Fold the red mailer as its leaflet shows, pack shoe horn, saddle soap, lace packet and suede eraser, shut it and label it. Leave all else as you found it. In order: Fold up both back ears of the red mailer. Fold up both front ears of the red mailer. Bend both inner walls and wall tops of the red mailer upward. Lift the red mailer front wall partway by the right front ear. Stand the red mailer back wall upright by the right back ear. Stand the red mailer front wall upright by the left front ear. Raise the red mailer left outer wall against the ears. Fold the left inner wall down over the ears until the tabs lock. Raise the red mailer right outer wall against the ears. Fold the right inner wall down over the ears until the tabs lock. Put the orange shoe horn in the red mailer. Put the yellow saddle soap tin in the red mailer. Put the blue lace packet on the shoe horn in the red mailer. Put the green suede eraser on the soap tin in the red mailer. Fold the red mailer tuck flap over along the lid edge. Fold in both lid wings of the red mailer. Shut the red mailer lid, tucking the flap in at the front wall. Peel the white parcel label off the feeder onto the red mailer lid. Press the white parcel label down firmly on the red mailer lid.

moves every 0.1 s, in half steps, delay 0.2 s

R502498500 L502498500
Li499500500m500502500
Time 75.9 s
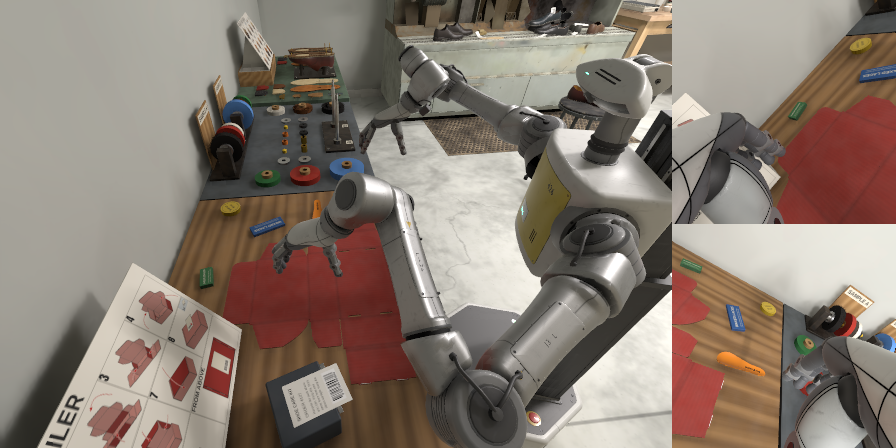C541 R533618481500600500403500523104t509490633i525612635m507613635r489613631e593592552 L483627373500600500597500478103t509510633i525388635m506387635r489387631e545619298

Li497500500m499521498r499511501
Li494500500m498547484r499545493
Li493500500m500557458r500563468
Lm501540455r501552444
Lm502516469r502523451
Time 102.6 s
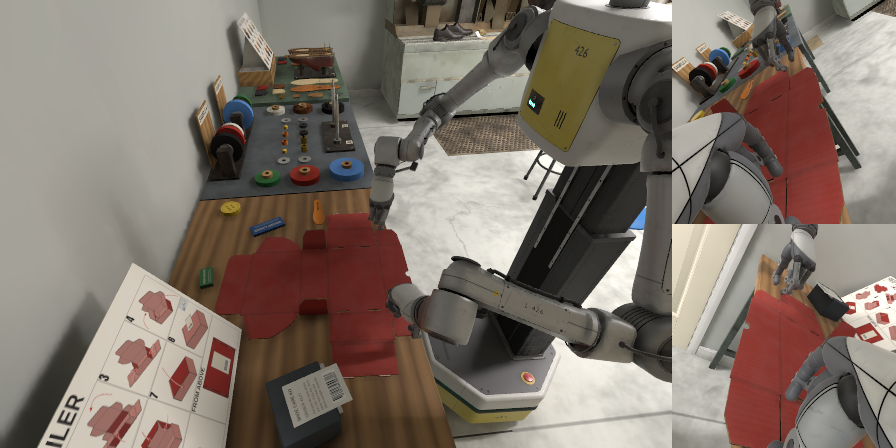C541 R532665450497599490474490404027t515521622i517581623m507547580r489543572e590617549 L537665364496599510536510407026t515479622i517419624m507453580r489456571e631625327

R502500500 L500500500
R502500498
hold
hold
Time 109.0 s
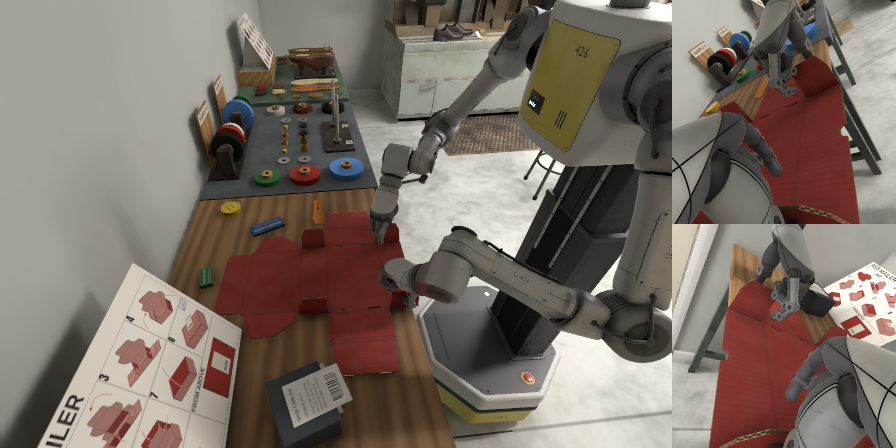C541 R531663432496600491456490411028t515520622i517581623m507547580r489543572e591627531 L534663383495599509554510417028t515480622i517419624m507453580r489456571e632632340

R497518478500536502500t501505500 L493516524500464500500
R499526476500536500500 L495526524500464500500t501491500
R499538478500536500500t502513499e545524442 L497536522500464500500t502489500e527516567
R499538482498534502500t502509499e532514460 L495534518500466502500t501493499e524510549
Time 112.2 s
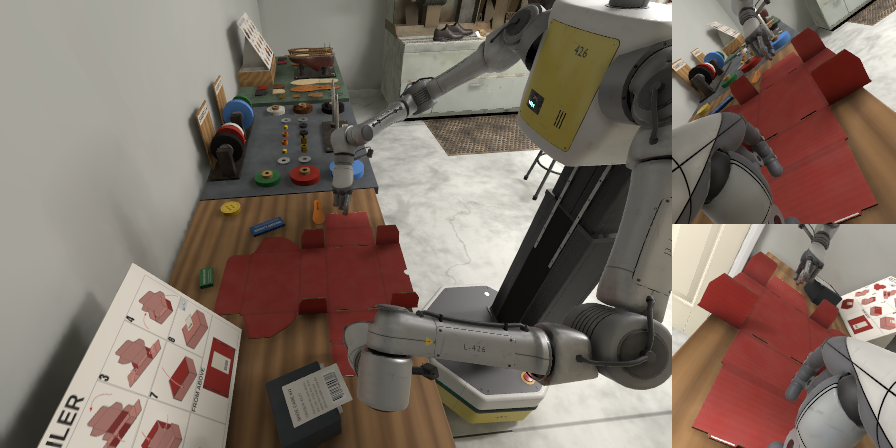C541 R504667470499599489489489401028t515520622i517581623m507547580r489543572e575605551 L512667341498599510523511403027t515480622i517419624m507453580r489456571e601611318

Re529558435
R502500502e519540449
hold
hold
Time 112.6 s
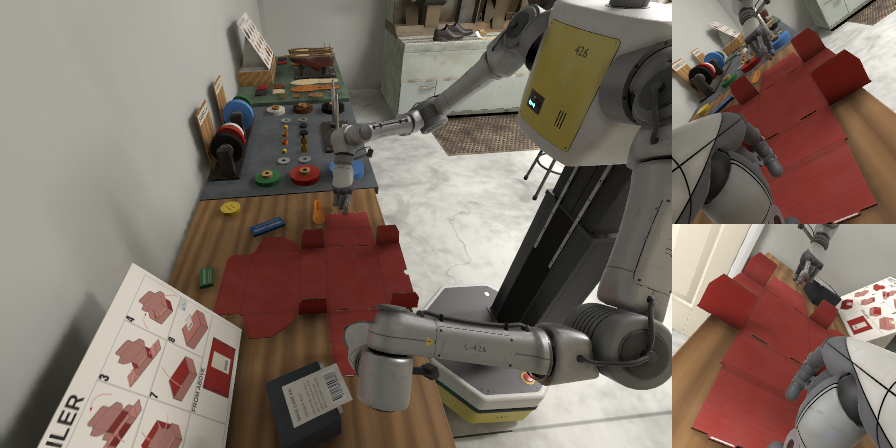C541 R504666470499599489489489401028t515520622i517581623m507547580r489543572e582618540 L512667341498599510523511403027t515480622i517419624m507453580r489456571e601611318

hold
R500516504492500502500 L500516498506500502500
R500534506486500501500 L500534496514500505500
R502538506484500501500 L500536496518500505500
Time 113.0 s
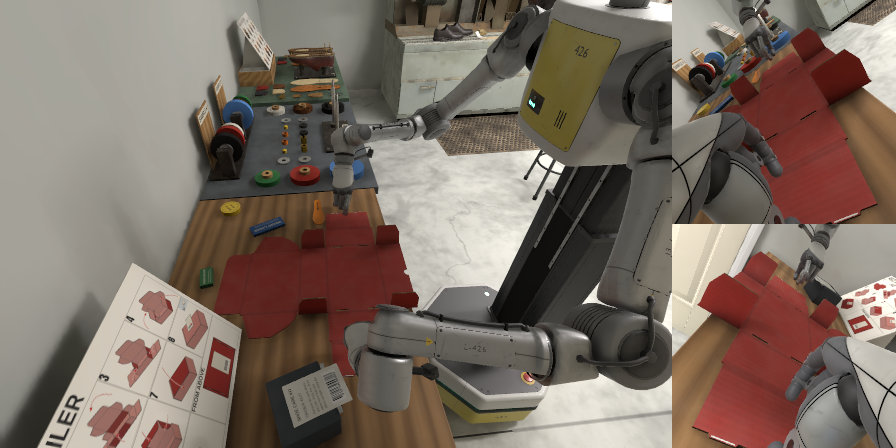C541 R504667470499599490489489401028t515520622i517581623m507547580r489543572e584621537 L512667341498599510523511403027t515480622i517419624m507453580r489456571e601611318

R502526504484500503500 L502526500514500503500
R502512498488500501500 L502514506510500503500
R502506492 L503504512506500502500
R503506486498500500500 L501504514
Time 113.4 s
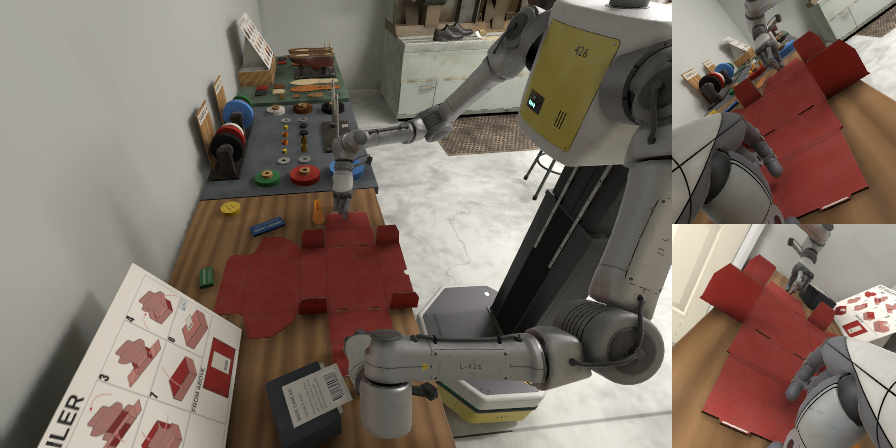C541 R504673471498598479489479403027t515520622i517581623m507547580r489543572e586622536 L511673341495598521523521405027t515479622i517419624m507453580r489456571e600612321

R503506486498500500500 L501504514
R503504488496500500500 L501504514504500500500
R505502490494500500500t500502502 L501500512506500500500t500498502
R504496494488500501500 L502494508510500503500
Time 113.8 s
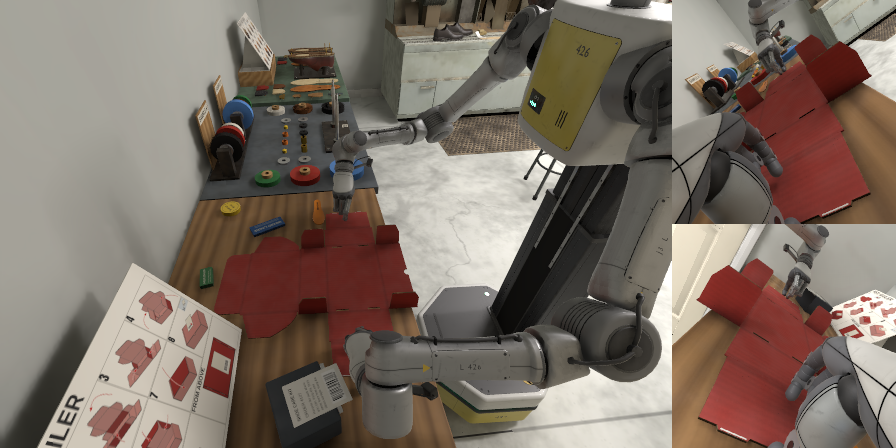C541 R504673469497597477489477403029t515519621i517581623m507547580r489543572e586623535 L511673343494597523522524405028t515481621i517419624m507453580r489456571e599613322

R504488496484500501500t501505502 L502488506516500505500t501495502
R504482498480500501500t501507501 L502482504520500505500t501494501
R502478498478500503500 L504476502522500505500t501492500
R504472498476500503500t502510499 L504472504522500505500t502491499
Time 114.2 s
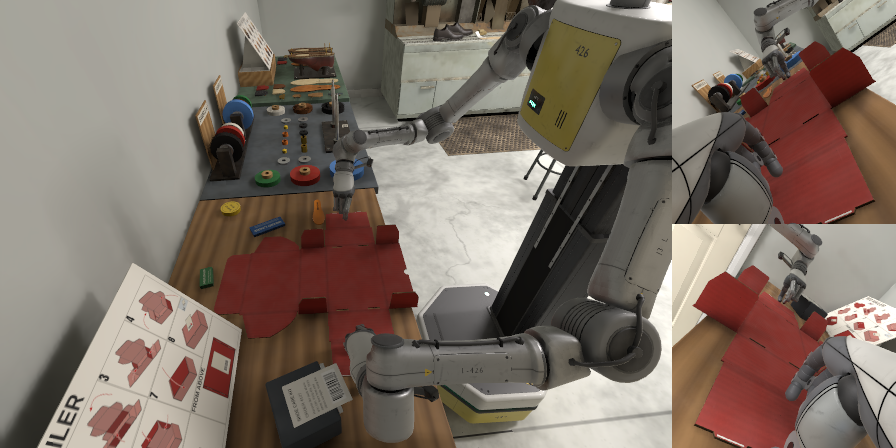C541 R504672468497596471489471405032t514516623i517581623m507547580r489543572e587623535 L511672343493596529522530407032t514484623i517419624m507453580r489456571e600613322

R506468496476500503500t502511498 L504470508524500505500t502489498
R505464490476500503500t502512498 L501464514524500505500t502488498
R505462482478500501500t503514498 L501460520522500505500t503486497
R506460470484500501500t503514498 L500458532514500503500t503485497
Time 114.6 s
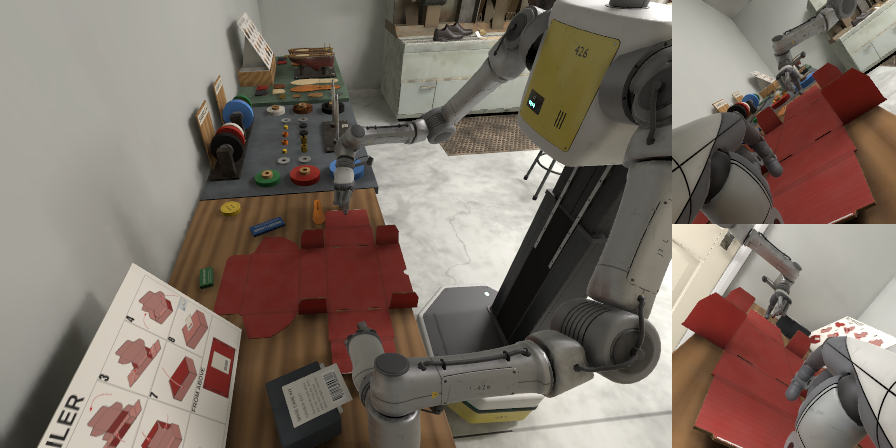C541 R504666468495590457490457411033t514514624i517581623m507547580r489543572e589624536 L511667343489590542521544413034t513486624i517419624m507453580r489456571e600613321

R506460460t502513498 L500460540t502487498
R507464450 L501466550504502500500t502488499
R506476454 L502478546
R503496490t501503501 L501498510t500497501
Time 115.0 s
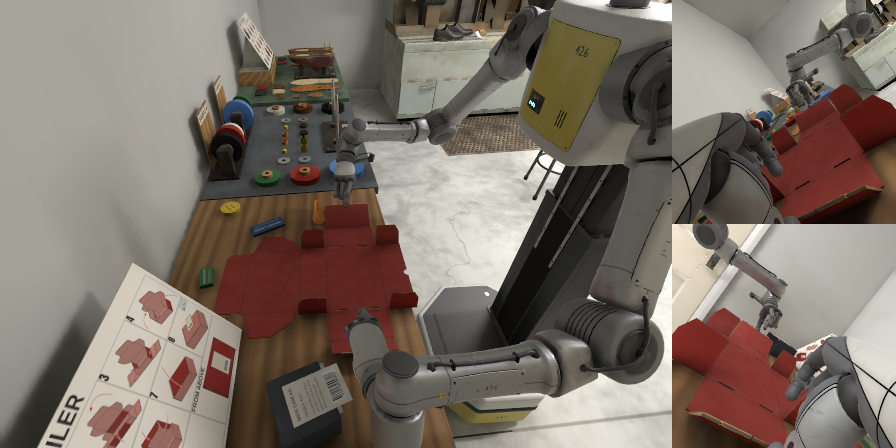C541 R504658464493585448490448415026t515522621i517581623m507547580r489543572e590625536 L511658348487586550520552417024t515477621i517419624m507453580r489456571e601614321

R501516528t500500501 L503516472500500500500t500501501
R500532548502500498500t500498501 L504530456496500500500t500503501
R500536546508500498500t500497501 L504534458492500498500t499504501
R498526544522500499500t499496501 L504526458480500495500t499504501
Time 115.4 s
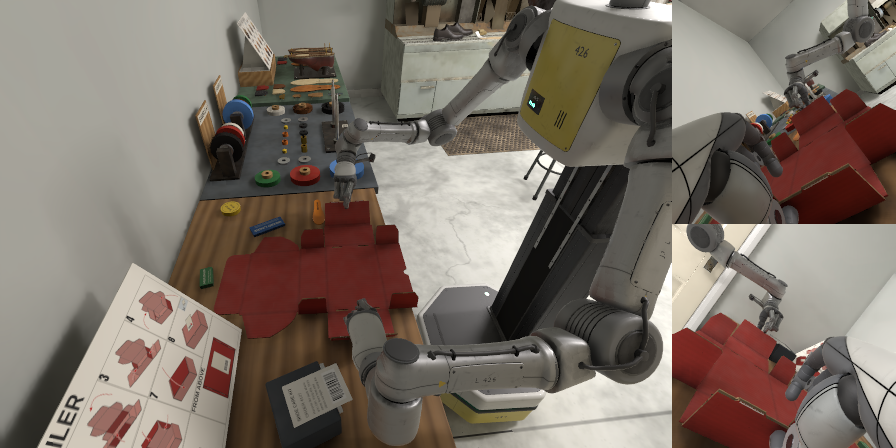C541 R504657461494585448490447416019t516528621i517581623m507547580r489543572e590625535 L511657350488585551520553417019t516471621i517419624m507453580r489456571e602614322

R498514542532500498500t499495500 L504514460468500492500t499504501
R499518526530500498500t499495500 L503518476468500492500t499504500
R500532506524500497500 L500530496476500495500
R498540496520500497500 L498538508480500497500
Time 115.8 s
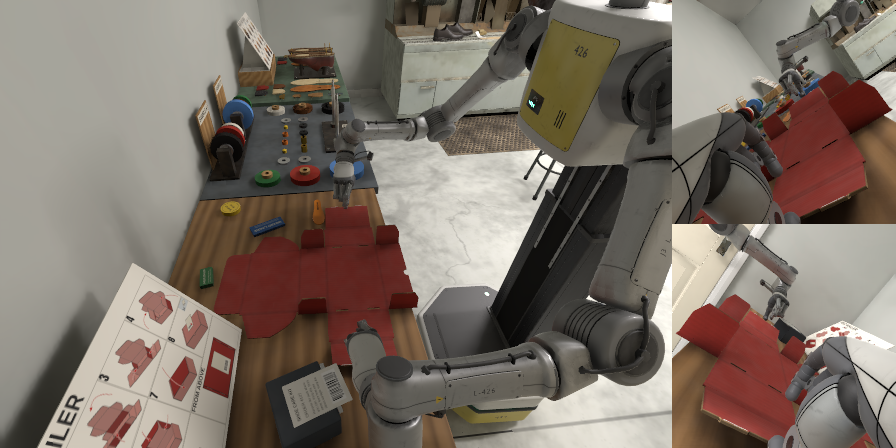C541 R504663471495591460489459409024t515524622i517581623m507547580r489543572e589622539 L512663341491591540521541411024t515476622i517419624m507453580r489456571e600611320

R498538494518500499500 L498538508482500497500
R502524498 L500522504488500497500
R504506500504500500500 L502506502
hold
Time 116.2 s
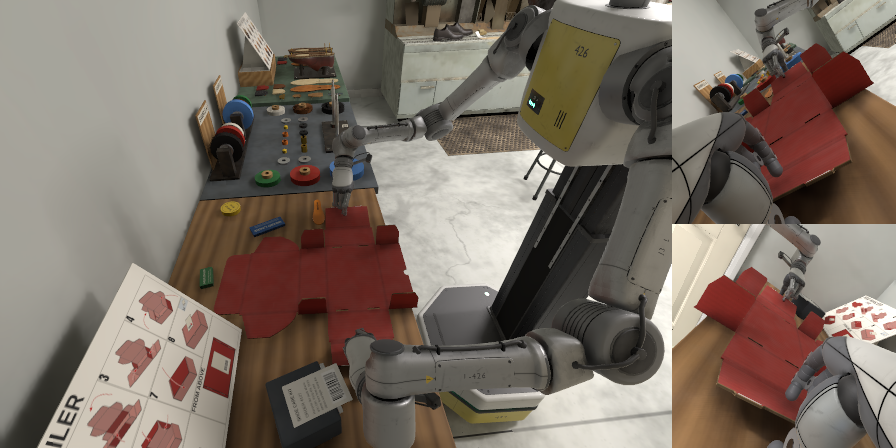C541 R503671472497597474489474404027t515521622i517581623m507547580r489543572e586622538 L511671340494596526522526406027t515479622i517419624m507453580r489456571e599612321

R502498500 L504498502
hold
hold
R503500490502500500500 L499498514498500500500
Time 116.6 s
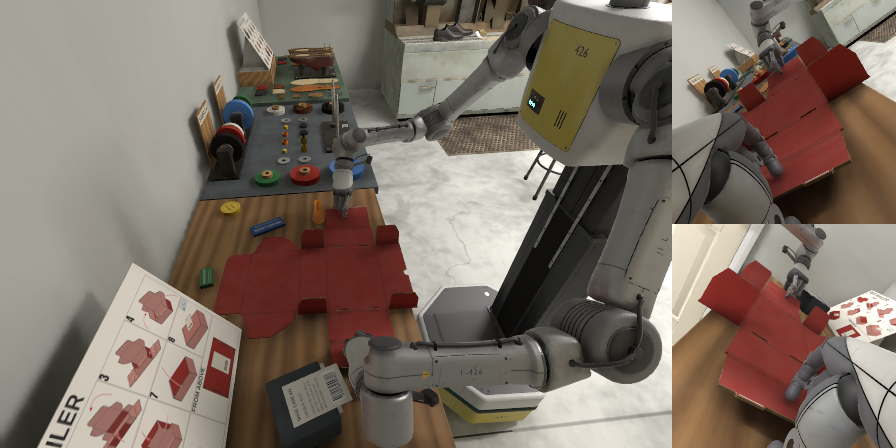C541 R503672472497597476489476404027t515521622i517581623m507547580r489543572e586622538 L511672340495597524522524406027t515479622i517419624m507453580r489456571e599612321

R503500478504500500500 L499500526496500500500
R501500472504500500500 L500500532496500500500
R501496472506500498500 L500496530494500498500
R501480474514500499500 L498480530486500495500
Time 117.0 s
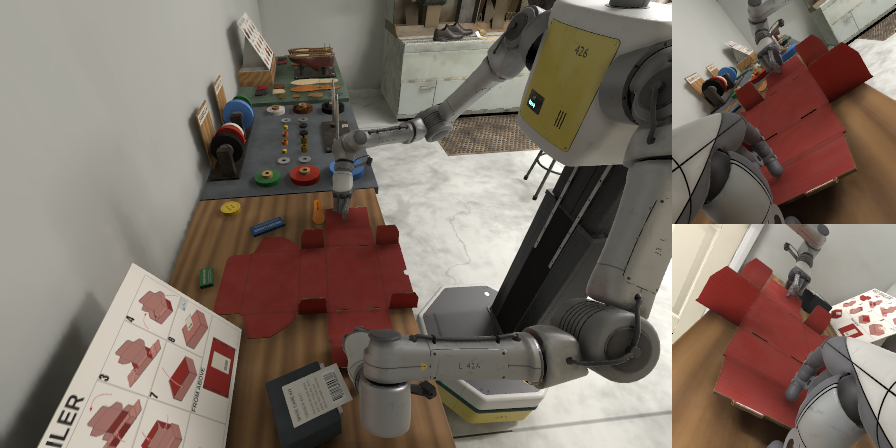C541 R504672469497597478489478403027t515521622i517581623m507547580r489543572e586622536 L511673343495597522522522405027t515479622i517419624m507453580r489456571e599613321

R503462472522500499500 L498460530478500495500
R506452466516500499500 L498452538484500497500
R506452456 L500454546
R505464448 L499462554
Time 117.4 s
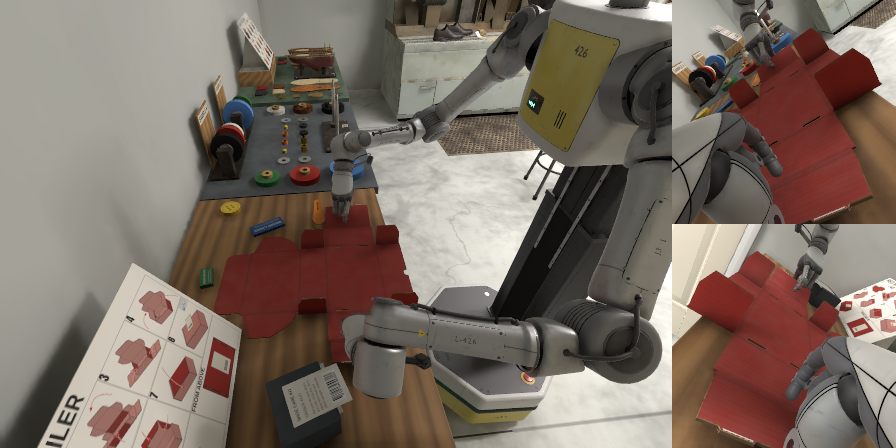C541 R504668463498599489488489401028t515520622i517581623m507547580r489543572e582621534 L510668349498599511523511403027t515480622i517419624m507453580r489456571e600613321

R505474444 L497474558
R505490442e486508457 L497490560
R507506444t501503500 L499504558
R506518456 L500516546t501496500
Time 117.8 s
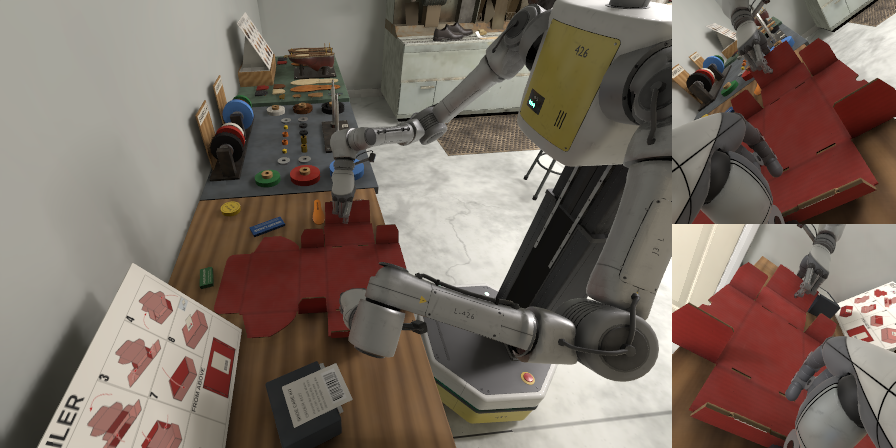C541 R504661452499599490488490401030t514518622i517581623m507547580r489543572e579621530 L510661359498599510523510403029t514482622i517419624m507453580r489456571e600614322

R505518472t501506500 L500518532
R502504508t502511499 L502504496t502490499
R500490542t503515499 L504490460t502486499r500501499
R498490570t503515498r500499499 L505490432t503485498
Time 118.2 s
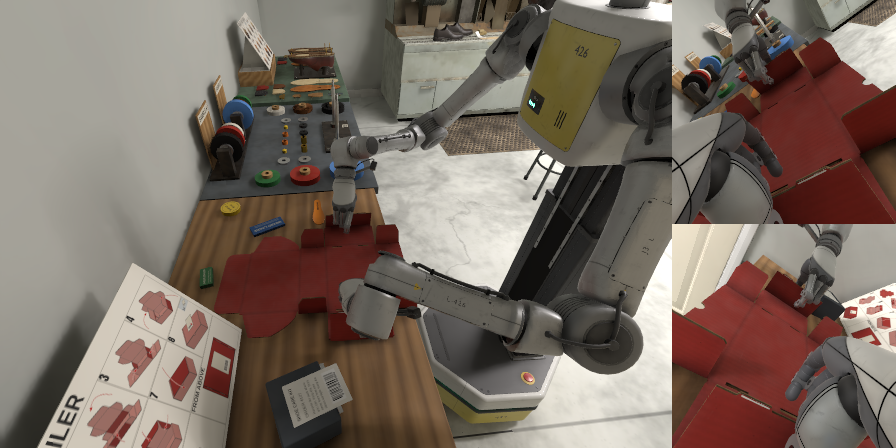C541 R505664445499600490489490401037t513510623i517581623m507547580r489544572e578623523 L509664367498600510522510403037t513490623i517419624m507453580r489456572e599616326

R498494582t502512498 L508494422
R496478576 L508476426t501494499
R497452560t501502499 L507452442t500498500
R498428530t499496501 L503426472t499503501
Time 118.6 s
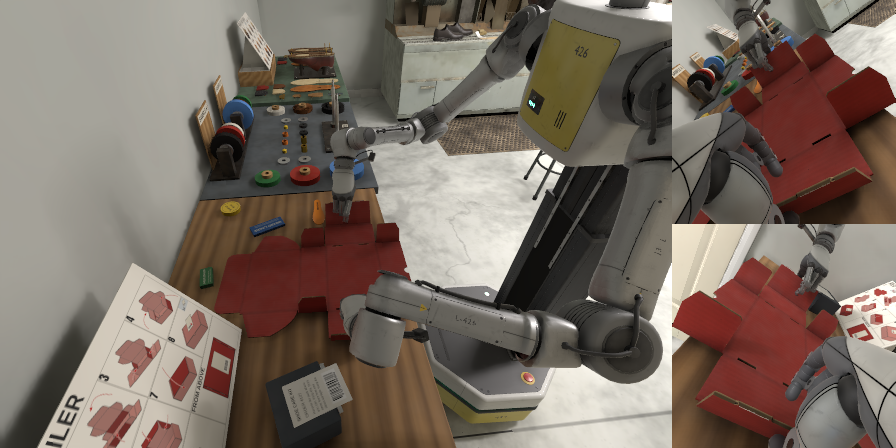C541 R504662459499599489488489401021t516527621i517581623m507547580r489543571e580621531 L510662353498599511523511403022t516474621i517419624m507453580r489457571e600613321

R502418506t499493501r500501500 L502418496t499506501
R502442498t499494501e480488499 L500442506
R502478498 L502478504
Lt500502500
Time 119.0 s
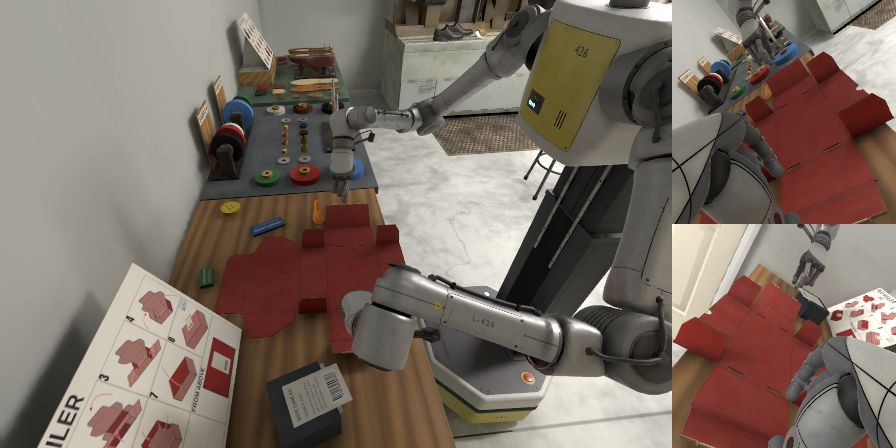C541 R504648464498599489488489401025t515523622i517581623m507547580r489543571e578617538 L511648348497599510523511403025t515477622i517419624m507453580r489457571e601608315

hold
L502498502
Lt499502503i500496504m500500504r500500501
Lt497510509i502486510m499499521r500502514
Lt495521512i503476511m498477544r499489542
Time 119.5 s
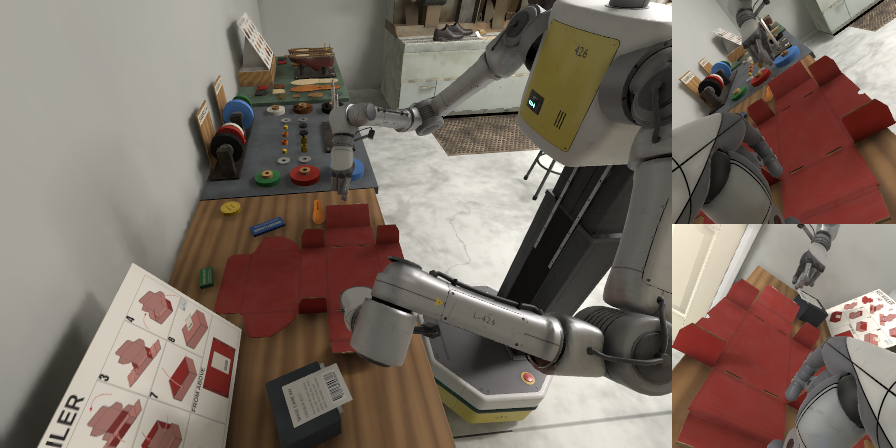C541 R504647464499599489488489401026t515521622i517581623m507547580r489544571e578617538 L510647348498599511523511403027t515480622i517419624m507453580r489457571e600607314

Lt495524507i505479506m500442547r498458556
Lt497519501i506486500m501440529r499432541
Li505493499r501451517
Lm501484500r501476501
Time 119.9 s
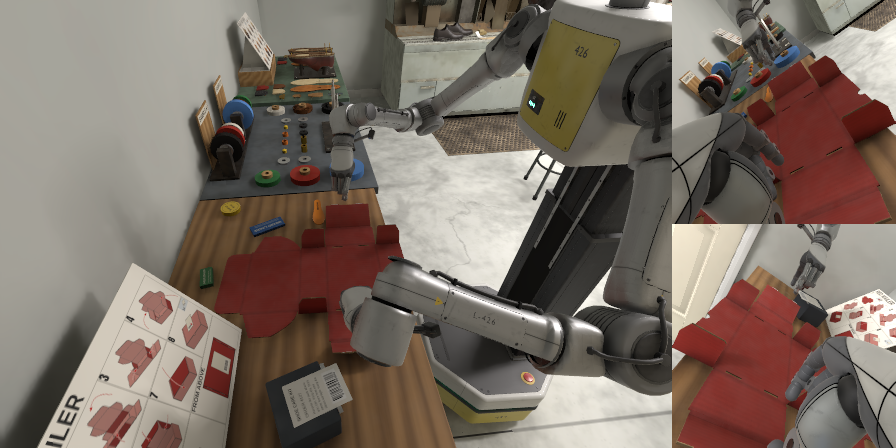C541 R504647464499599489488489401026t515521622i517581623m507547580r489544571e578617538 L510647348498599511523511403072t510500635i520394636m505429627r488445616e600607315

Lr501488498
Lt500501500
Rt499497503i500504504m500500504r500499501
Rt497489510i502514511m499501522r500498514 Lr500499500
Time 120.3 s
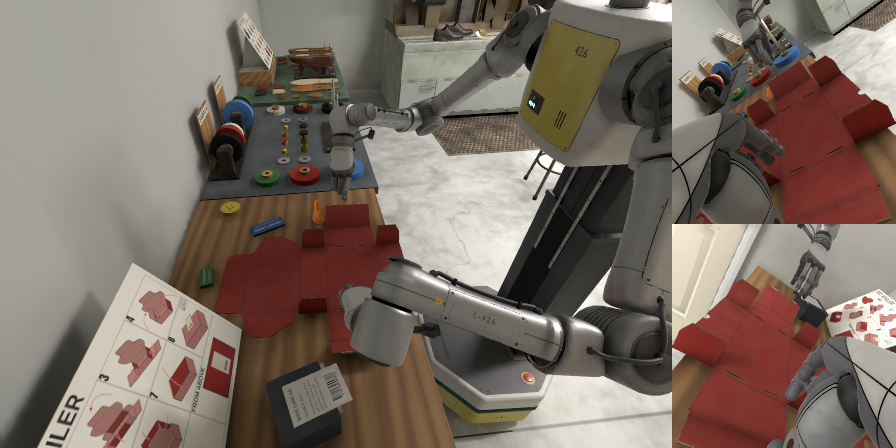C541 R504647464499599489488489401026t515521622i517581623m507547580r489544571e578617538 L510647348498599511523511403103t509510633i525387635m507388635r488392632e600607315

Rt495478511i504524511m498523544r499508540
Rt495476507i505522506m500558547r497548556
Rt497481502i506515501m501560529r499567542
Rr501556516
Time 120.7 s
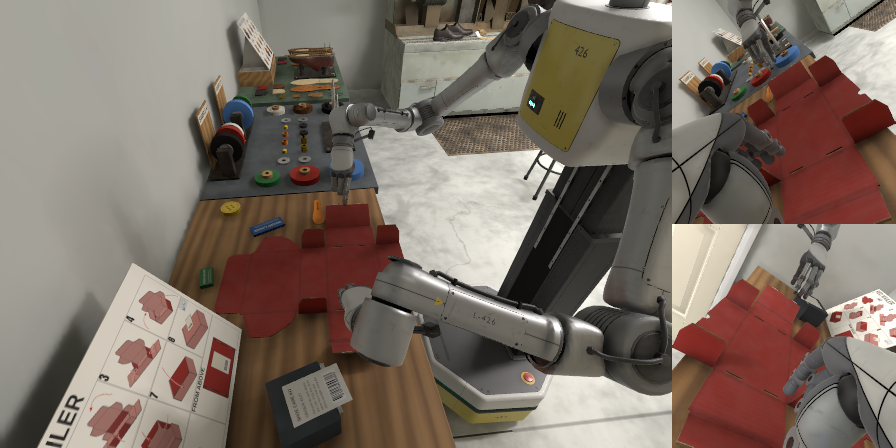C541 R504647464499599489488489401048t512509632i518597634m506550606r489541590e578617538 L510647348498599511523511403103t509510633i525387635m507387635r489387631e600607315

Rt499496499m501516500
Rr501509499
R502500502498498500500m500502500 L504500502
R506510504488492499500 L506510500512506503500
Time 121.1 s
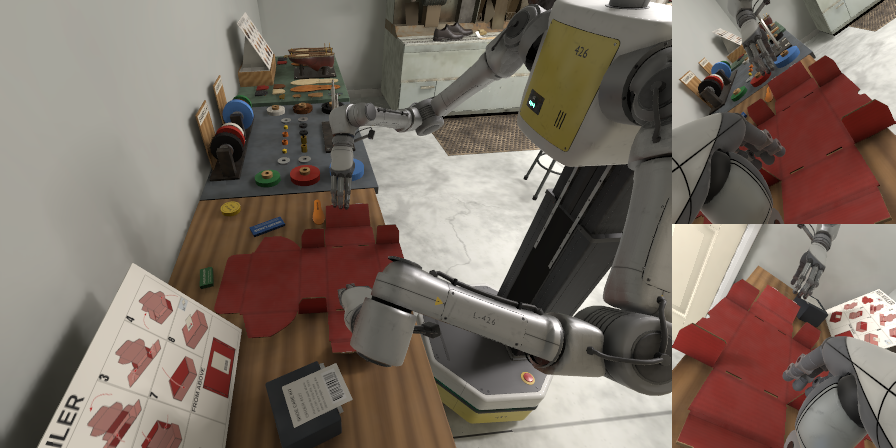C541 R504647464499599489488489401104t509491633i524612635m506610636r489609632e578617538 L510647348498599511523511403103t509510633i525387635m507387635r489387631e600607314

R512522507478486501500 L510522499524514503500
R514530507472484501500 L512528499530518504500
R514534505470482500500 L512530501530518506500
R512538499468484500500 L510538507530516506500
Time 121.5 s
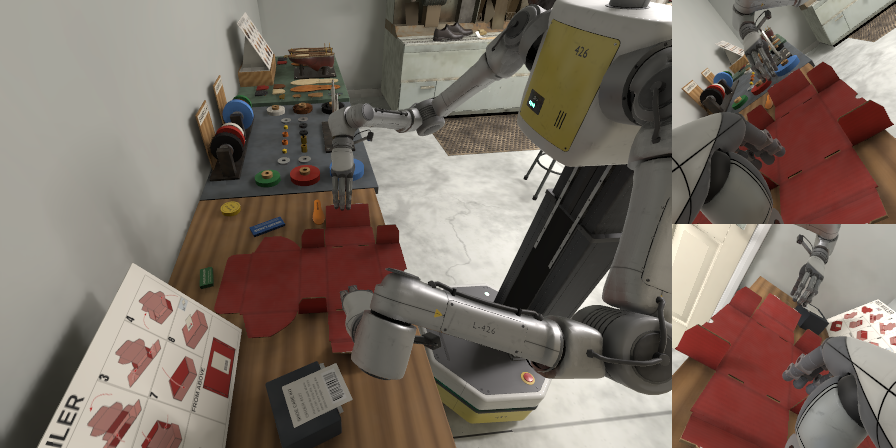C541 R505649464500598482494482402104t509490633i524612635m507613636r489613632e579617538 L511649348497598519518519404103t509510633i525387635m507387635r489387631e600608315

R510544491466488500500 L507544516532512504500
R507546474466494500500 L504546530532508504500
R506544460466498498500 L500542542532502504500
R507528448476500499500 L499526554524500501500
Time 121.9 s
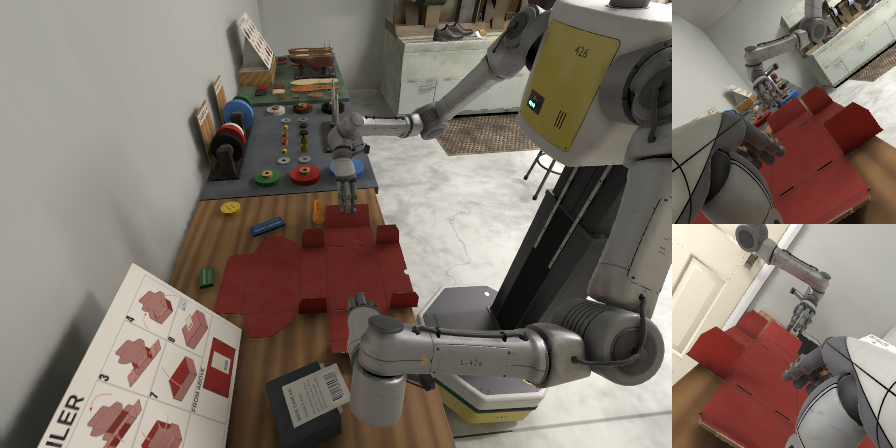C541 R507657462502591460504459409104t509490633i524612635m507613636r489613632e583621536 L513657350497591541506541409103t509510633i525387635m507387635r489387631e597610320

R507510444486502499500 L499510558514500501500
R506500454494500500500 L500500548
R505500472498500500500 L502498532
R503498484 L501498518500500500500
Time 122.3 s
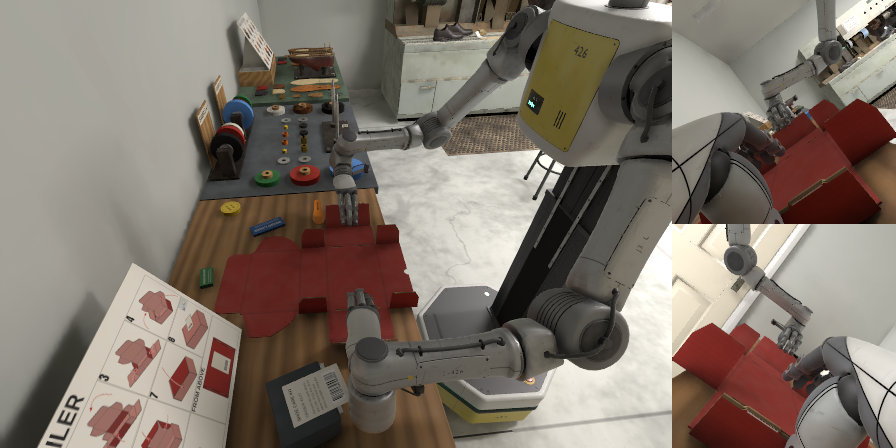C541 R508663451503583444505443418104t509490633i524612635m507613636r489613632e583625527 L513663361497582557504557418103t509511633i525387635m507387635r489387631e594615328

R502494492 L499494512t500499500
R500484494 L500484508
R502474494t500503501 L502472508
R502464492t501504501 L503464512t501495502
